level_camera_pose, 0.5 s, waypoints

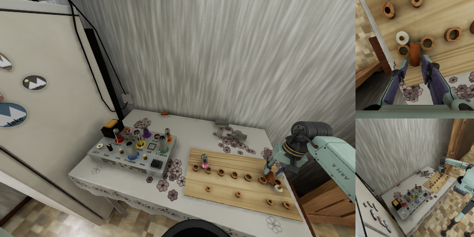R 431 517 277, 0 100 0, -87 0 49, 34. Base. Head 20 38. Camera 566, 0 62 79, 100 0 0
R608629319500600500413500549034 B500500500 E500500

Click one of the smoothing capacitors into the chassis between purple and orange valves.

R608634319
